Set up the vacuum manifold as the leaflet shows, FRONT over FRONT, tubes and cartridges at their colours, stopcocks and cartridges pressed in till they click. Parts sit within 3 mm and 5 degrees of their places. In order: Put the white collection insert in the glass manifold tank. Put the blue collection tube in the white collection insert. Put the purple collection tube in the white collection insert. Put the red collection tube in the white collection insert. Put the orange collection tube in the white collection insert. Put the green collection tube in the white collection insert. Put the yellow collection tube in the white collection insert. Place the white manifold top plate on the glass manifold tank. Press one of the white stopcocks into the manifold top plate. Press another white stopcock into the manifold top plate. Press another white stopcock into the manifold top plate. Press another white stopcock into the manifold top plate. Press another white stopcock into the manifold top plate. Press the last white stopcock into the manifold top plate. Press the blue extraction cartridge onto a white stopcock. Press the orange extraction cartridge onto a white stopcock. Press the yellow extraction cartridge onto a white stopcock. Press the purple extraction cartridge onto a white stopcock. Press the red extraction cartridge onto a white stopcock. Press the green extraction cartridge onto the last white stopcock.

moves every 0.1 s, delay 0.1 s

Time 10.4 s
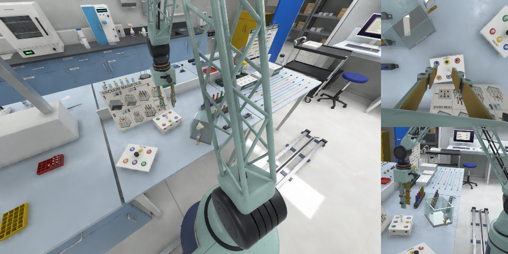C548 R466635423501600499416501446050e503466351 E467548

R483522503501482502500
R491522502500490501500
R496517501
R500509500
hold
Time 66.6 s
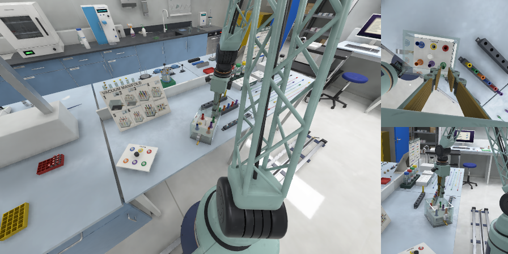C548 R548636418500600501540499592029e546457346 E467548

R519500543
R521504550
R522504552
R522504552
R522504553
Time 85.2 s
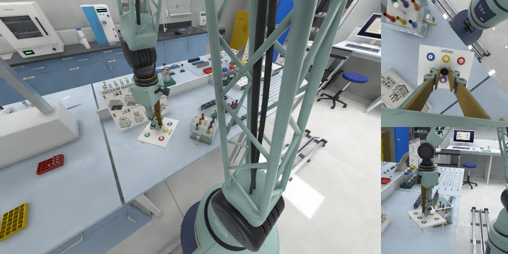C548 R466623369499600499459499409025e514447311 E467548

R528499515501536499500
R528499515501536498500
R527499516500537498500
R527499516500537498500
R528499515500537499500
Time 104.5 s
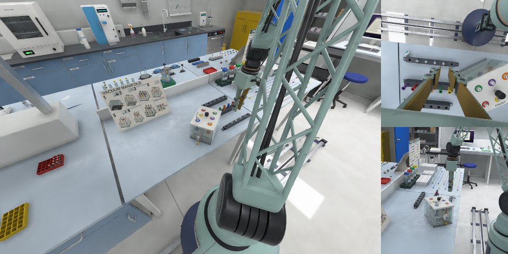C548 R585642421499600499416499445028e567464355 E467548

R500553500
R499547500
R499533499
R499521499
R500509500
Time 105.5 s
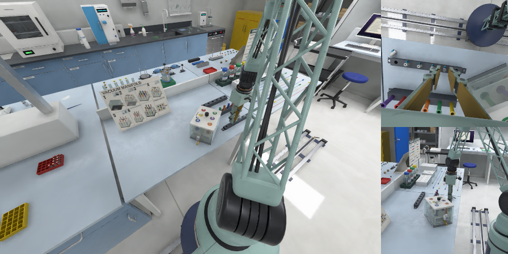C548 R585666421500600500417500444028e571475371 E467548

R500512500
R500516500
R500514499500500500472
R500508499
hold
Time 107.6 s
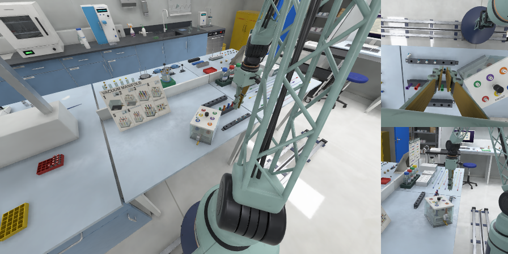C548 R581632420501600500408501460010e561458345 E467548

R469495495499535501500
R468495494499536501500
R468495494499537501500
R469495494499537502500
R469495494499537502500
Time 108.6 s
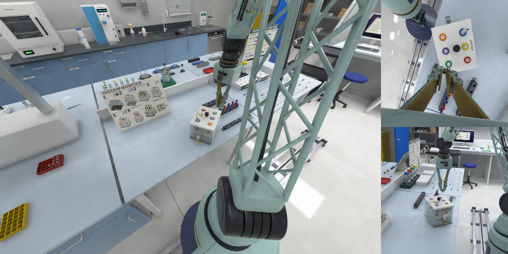C548 R549626414499600498438501578010e546453337 E467548

R469495494500537502500
R469495494500537502500
R468495494500537503500
R469495495500536503500
R472495495500533503500
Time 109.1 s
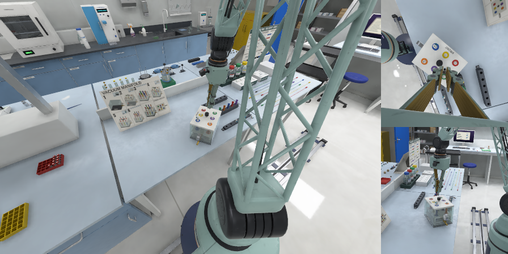C548 R533623411496600500499500600010e540451332 E467548

R475498495500529502500
R482508496500522502500
R488517498500514502500
R495520500500506502500
R498516500
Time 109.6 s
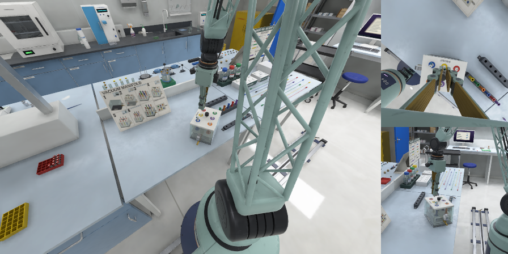C548 R523627409495600502539500592010e536452334 E467548

R500509499
hold
hold
hold
hold
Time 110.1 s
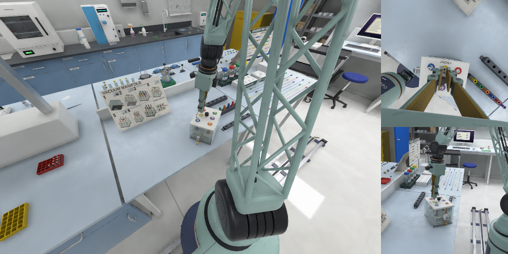C548 R523630409494600502539500592010e536452336 E467548

R500503501499500499500
R500506501499500498500
R499508501
R499508500
R500508500
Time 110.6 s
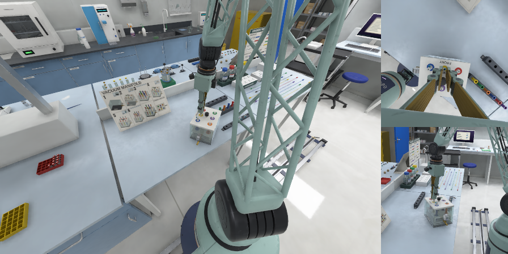C548 R523633410496600501539500592010e535454339 E467548

R500509500
R500509500
R500510500
hold
hold
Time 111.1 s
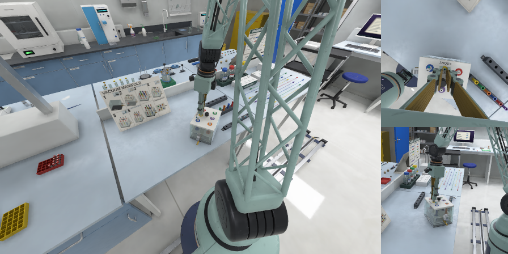C548 R523635410496600502539500592010e535454340 E467548

hold
hold
hold
R500506500
R500503500
R500500500
R500498500
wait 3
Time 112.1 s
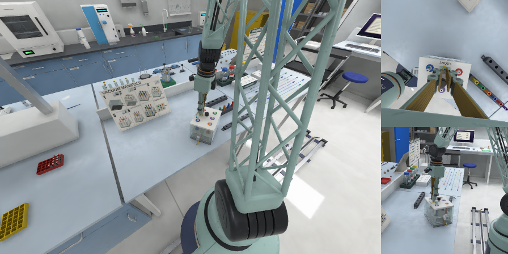C548 R523634410496600502539500592010e535454340 E467548

R500498500
hold
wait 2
R500501500
R500502500499500500511
hold
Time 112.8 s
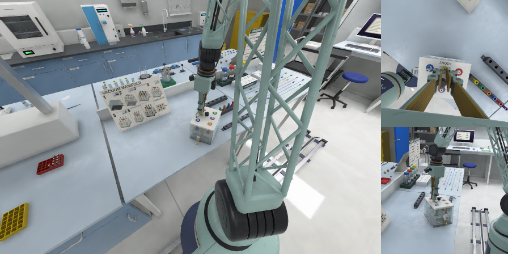C548 R523634410496600501539500592010e535454340 E467548

hold
hold
hold
R500494500
R501488500
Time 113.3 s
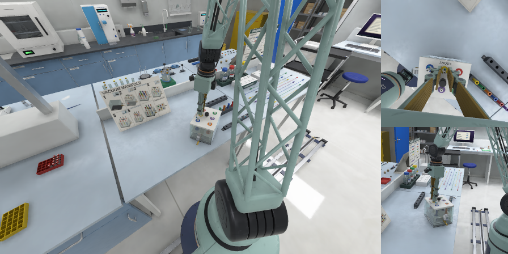C548 R523634410496600501539501592021e535454340 E467548

R503480500500498500500
R507478501500493500506
R514484503500486500500
R522494506500478499500
R529503509500471499500
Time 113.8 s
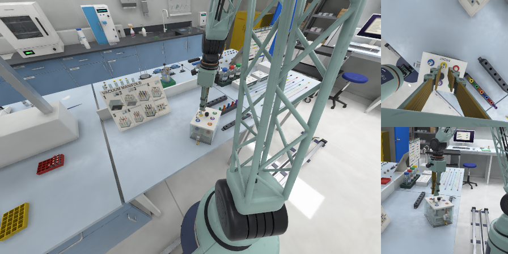C548 R528626411496600501521500598027e538452334 E467548

R533504508500467499500
R535505508500465499500
R535505509500465498500
R535505509500465498500
R535505509501465498500
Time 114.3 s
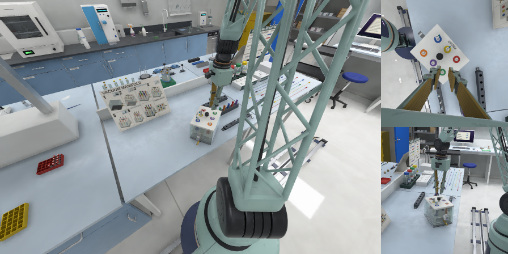C548 R545628415496600498461500592027e546454340 E467548

R535505509501465498500
R535504509501465498500
R535504509501465498500
R535505509501465498500
R535505509501465498500
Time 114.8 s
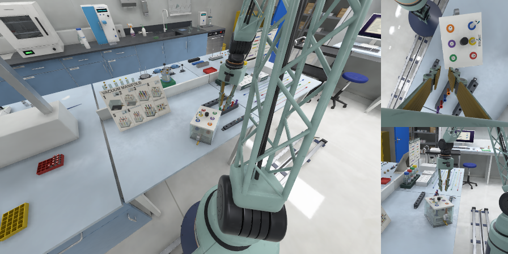C548 R563630420498600498414499551027e554457345 E467548

R535505509502465498500
R535504509502465498500
R535505509502464498500
R535505510501464498500
R534505508501465499500
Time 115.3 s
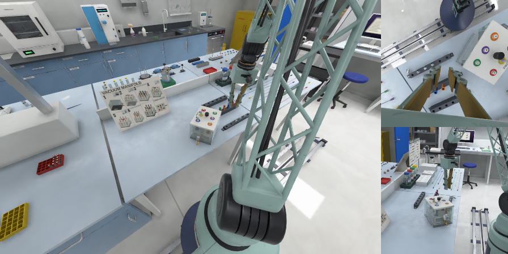C548 R581633425499600499401499489027e563460349 E467548

R532505508501468499500
R530508507501471499500
R522518506501478498500
R515529504501486498500
R506543502501493498500
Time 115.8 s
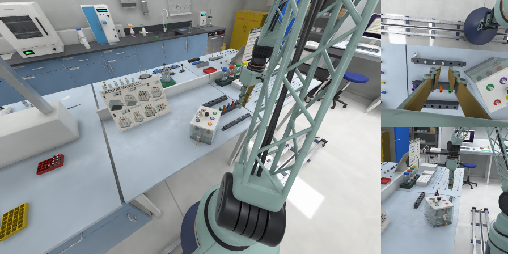C548 R594640428499600499416499447027e571465356 E467548

R502551501
R499551500501500499500
R499546499
R499533500
R499520500
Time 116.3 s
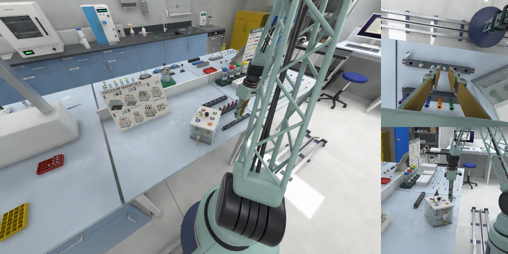C548 R595664428500600499417499445027e576477371 E467548

R499508500
R500503499
hold
hold
hold
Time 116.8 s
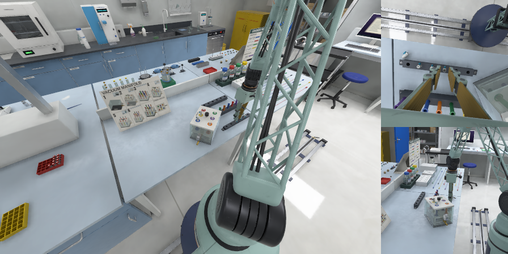C548 R595666428500600500417500445027e577478373 E467548

R500506500
R500511500
R500515501
R499514500500500500472
R499509500
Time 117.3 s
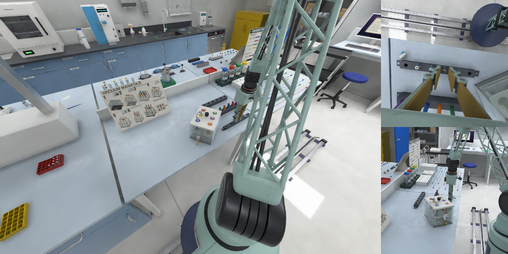C548 R595671428500600500417500445027e578482376 E467548

hold
hold
hold
hold
R500499500
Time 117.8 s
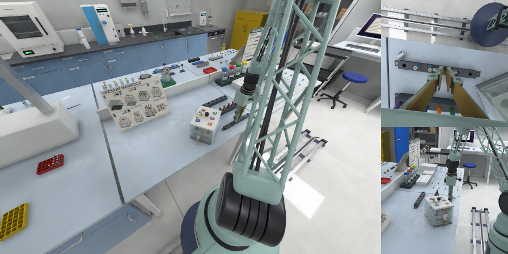C548 R595672428500600500417500445010e578482377 E467548

R500493500
R500485500
R500470500
R500457501
R500447500
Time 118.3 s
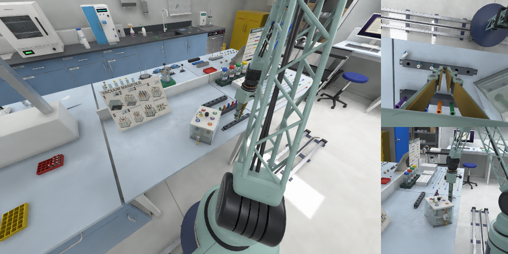C548 R595661428500600501417501445010e575475369 E467548

R499446499499502500500
R494455495498508500500
R488466492498515500500
R480479488498524500500
R475486483498531501500
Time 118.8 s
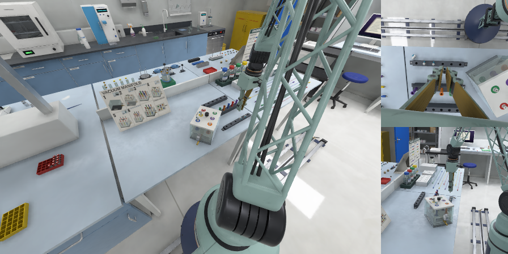C548 R590640425501600500407501463010e568463354 E467548

R471490480499535501500
R470490480499537501500
R470490480498537501500
R470491481498537502500
R470491480498537502500
